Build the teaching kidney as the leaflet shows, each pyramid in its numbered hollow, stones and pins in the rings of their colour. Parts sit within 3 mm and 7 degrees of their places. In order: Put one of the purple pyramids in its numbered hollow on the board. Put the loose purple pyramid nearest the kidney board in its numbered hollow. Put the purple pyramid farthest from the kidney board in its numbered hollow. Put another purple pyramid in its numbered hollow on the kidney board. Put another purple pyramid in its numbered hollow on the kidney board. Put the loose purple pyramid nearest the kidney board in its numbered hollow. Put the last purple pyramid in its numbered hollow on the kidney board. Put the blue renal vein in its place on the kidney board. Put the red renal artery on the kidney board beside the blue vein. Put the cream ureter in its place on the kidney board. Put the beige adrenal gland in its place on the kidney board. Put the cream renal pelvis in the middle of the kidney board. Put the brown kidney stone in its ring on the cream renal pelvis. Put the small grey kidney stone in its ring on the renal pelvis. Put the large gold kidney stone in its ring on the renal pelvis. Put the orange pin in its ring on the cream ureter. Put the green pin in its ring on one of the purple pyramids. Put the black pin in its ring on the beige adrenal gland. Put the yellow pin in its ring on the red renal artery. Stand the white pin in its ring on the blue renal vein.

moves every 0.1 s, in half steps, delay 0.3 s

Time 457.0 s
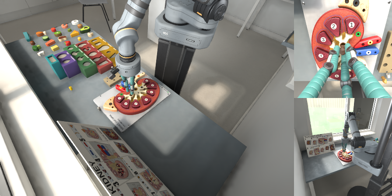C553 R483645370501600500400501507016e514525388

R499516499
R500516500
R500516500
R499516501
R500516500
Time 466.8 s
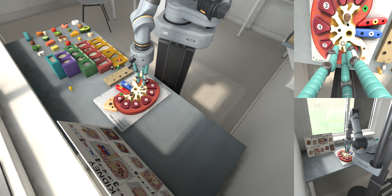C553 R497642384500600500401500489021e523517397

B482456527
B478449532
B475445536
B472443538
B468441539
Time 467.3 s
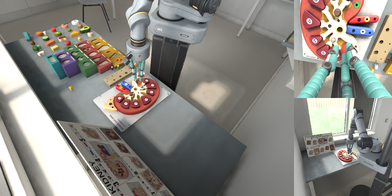C553 R491642392500600500401500483021e516517407

B467441539
B466444539
B466449537
B469454533
B472461528
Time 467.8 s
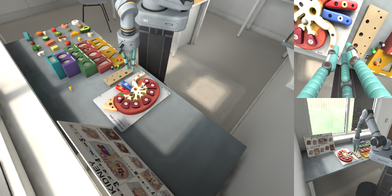C553 R479642411500600500405500469021e502517429

B476469523
B481477518
B487485512
hold
hold
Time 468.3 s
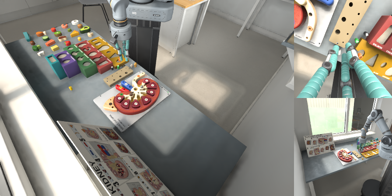C553 R469642428500600500409500458021e490517449

hold
hold
hold
hold
hold
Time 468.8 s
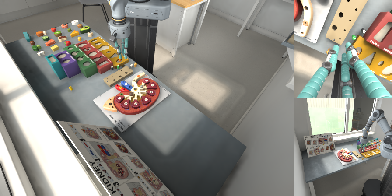C553 R468642431500600500410500456021e488517453

hold
hold
R512500508500496500514
R527500515500492500500
R552504526500488500500
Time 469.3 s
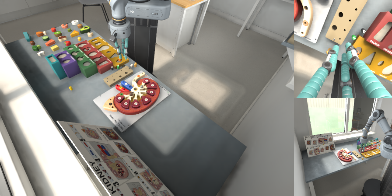C553 R468642431500600500410500456021e488517453

R568510536500484500500
R561528535500484500500
R545544525500488500500
R523544513
R510534504500498500500
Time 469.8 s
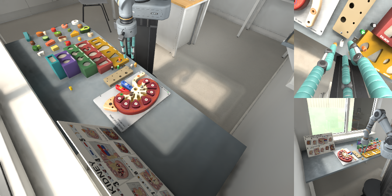C553 R478643436500600500414500449035e494515455

R503518500
hold
hold
hold
hold
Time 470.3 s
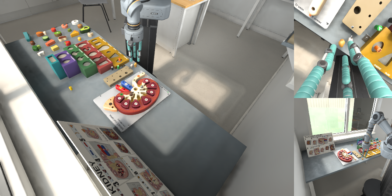C553 R485652440500600500417500444035e494521452

R500510497
R501522496
R503530497501500501500e497528486
R503532497
R501528499500500500500
R501522501
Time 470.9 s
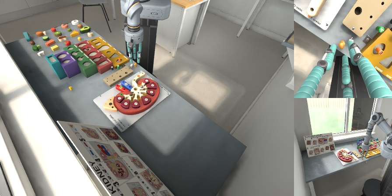C553 R485655439500600500417500444035e493523451

R500512500
R499504499
R500500500
R500500500500500500476
hold
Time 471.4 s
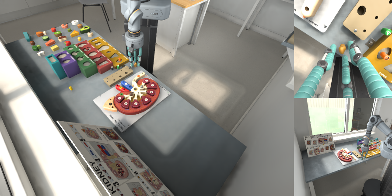C553 R485661439500600500417500444035e492529448

hold
hold
hold
hold
R500498500
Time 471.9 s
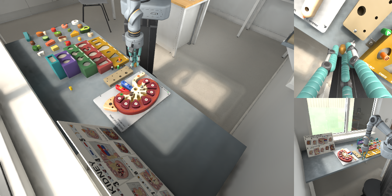C553 R485661439500600500417500444022e492529448

R500484500
R500464500
R501436496
R502418486500498500500
R503426453501494499500
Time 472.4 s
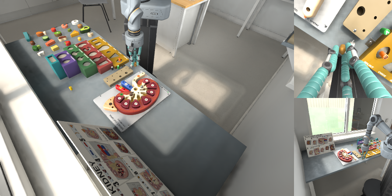C553 R485659439500600500417500444021e492528449

R506450421501492499500
R506478399501490499500
R507494389500488500500
R507500389499488499500
R507500389497488500500
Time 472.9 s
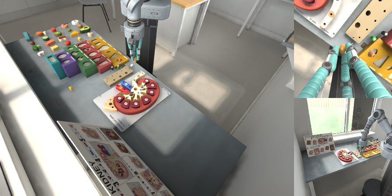C553 R486642427500600500420500440021e499515451

R506502391497490500500e506536443
R507502389497490500500e506542443
R507502395497488497500
R505504404496490499500
R502514436497494500500
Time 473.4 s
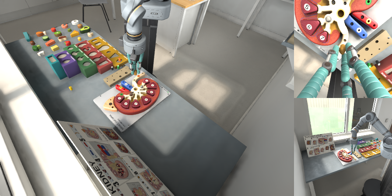C553 R487642398499600502426501432021e502523435

R502522472
R501516493
hold
hold
R498500496
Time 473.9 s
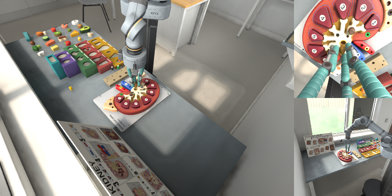C553 R488645381500600501431500428021e502532422

R498500493
R498508493
R500518497
R500522500
R500520500
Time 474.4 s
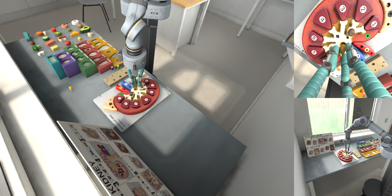C553 R488645379500600500431500428021e502532422

R499518501
R499518501
R500512500
hold
hold
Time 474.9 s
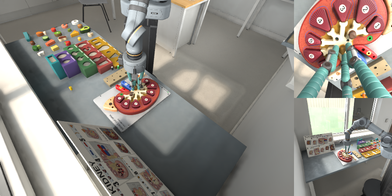C553 R488651379500600500431500428021e501536420

R500500500500498500511
hold
hold
hold
R500498500
R500484500
